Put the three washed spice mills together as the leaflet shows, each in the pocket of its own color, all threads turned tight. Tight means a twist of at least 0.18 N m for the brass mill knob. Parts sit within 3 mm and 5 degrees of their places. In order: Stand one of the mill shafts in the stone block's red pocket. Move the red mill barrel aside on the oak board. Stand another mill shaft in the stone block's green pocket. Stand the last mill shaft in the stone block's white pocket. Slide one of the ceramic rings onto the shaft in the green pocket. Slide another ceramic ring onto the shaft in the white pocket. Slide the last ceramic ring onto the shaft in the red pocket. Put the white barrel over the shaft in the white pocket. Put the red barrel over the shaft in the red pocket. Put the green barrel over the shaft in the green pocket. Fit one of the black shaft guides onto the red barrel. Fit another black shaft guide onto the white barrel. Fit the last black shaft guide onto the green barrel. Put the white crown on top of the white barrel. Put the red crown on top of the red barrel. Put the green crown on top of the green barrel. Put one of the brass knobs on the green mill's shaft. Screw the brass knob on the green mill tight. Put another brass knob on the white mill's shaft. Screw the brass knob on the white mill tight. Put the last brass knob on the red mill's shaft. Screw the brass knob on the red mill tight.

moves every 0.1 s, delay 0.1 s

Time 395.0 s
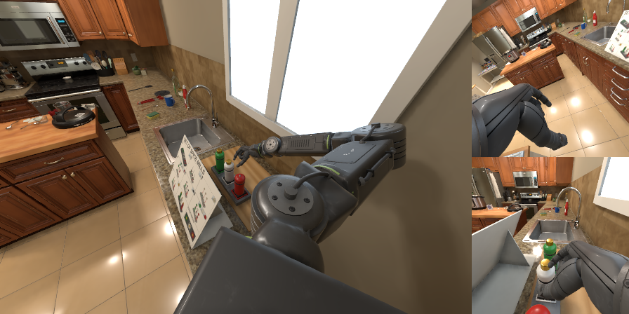C542 R498622378440577477464500593021t512516605i513563606m505536562r492534555l482533550e578555318 L375590187518597518571500430037t512495604i513427606m505463562r491466555l482467550e436564112 E435542

R509501490505476492500
R509501490505476492500
R509501490506477493500
R509501490506477493500
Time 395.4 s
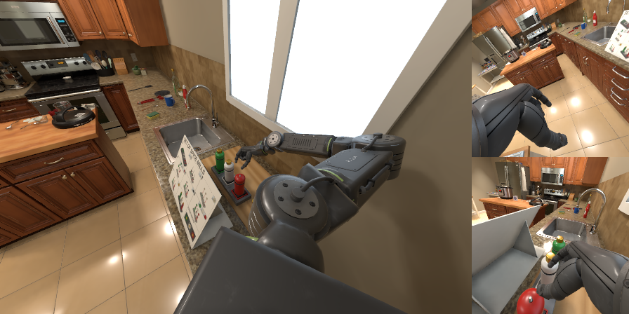C542 R501623374455583468441500581021t512516605i513563606m505536562r492534555l482533550e579560317 L375590187518597518571500430037t512495604i513427606m505463562r491466555l482467550e436564112 E435542

R508501490507477494500
R508501490507477494500
R509501490507477494500
R509501489507477495500
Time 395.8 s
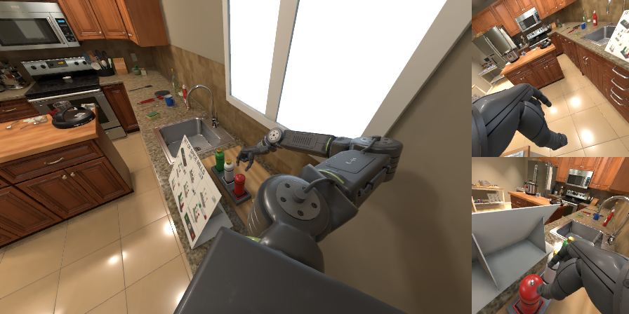C542 R504624371470588464423499564021t512516605i513563606m505536562r492534555l482533550e578562317 L375590187518597518571500430037t512495604i513427606m505463562r491466555l482467550e436564112 E435542

R509501489508477495500
R509501489508477496500
R509501489509476496500
R509501489509476497500
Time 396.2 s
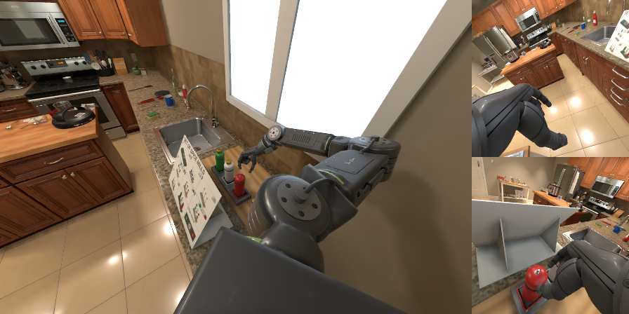C542 R507624368484593466409499542021t512516605i513563606m505536562r492534555l482533550e578562318 L375590187518597518571500430037t512495604i513427606m505463562r491466555l482467550e436564112 E435542

R509501489509477497500
R510501488509477498500
R510501488509477499500
R510501488509477499500
